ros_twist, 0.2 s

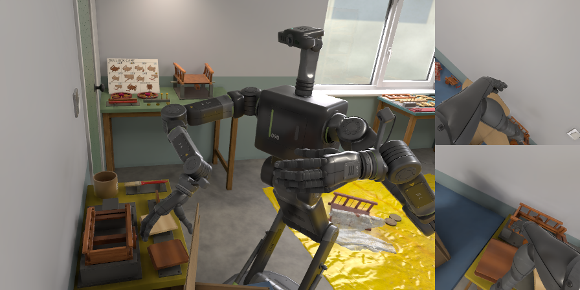R 574 -38 98, 18 29 -94, 92 -40 5, 96, tips 15 -25 116, 21 118 116, 4 119 118, -13 119 114, -28 116 93. L 510 295 470, 24 -95 -19, -97 -23 -8, 96, tips 15 12 123, 21 -106 124, 4 -106 125, -13 -107 122, -28 -104 102. Base. Camera 1104 641 789, -66 -63 -41, -71 71 6

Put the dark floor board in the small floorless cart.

right_twist: {linear: {x: -0.001, y: -0.006, z: -0.076}, angular: {x: 0.01, y: 0.00, z: 0.06}}
right_gripper: {position: 0.096}
right_thumb: {thumb_x: 0.000, thumb_y: 0.000, thumb_z: 0.000}
right_index: {index_x: 0.000, index_y: 0.000, index_z: 0.000}
right_middle: {middle_x: 0.000, middle_y: 0.000, middle_z: 0.000}
right_ring: {ring_x: 0.000, ring_y: 0.000, ring_z: 0.000}
right_little: {little_x: 0.000, little_y: 0.000, little_z: 0.000}
left_twist: {linear: {x: 0.000, y: 0.000, z: 0.000}, angular: {x: 0.00, y: 0.00, z: 0.00}}
left_gripper: {position: 0.096}
left_thumb: {thumb_x: 0.000, thumb_y: 0.000, thumb_z: 0.000}
left_index: {index_x: 0.000, index_y: 0.000, index_z: 0.000}
left_middle: {middle_x: 0.000, middle_y: 0.000, middle_z: 0.000}
left_ring: {ring_x: 0.000, ring_y: 0.000, ring_z: 0.000}
left_little: {little_x: 0.000, little_y: 0.000, little_z: 0.000}
cmd_vel: {linear: {x: 0.000, y: 0.000}, angular: {z: 0.00}}
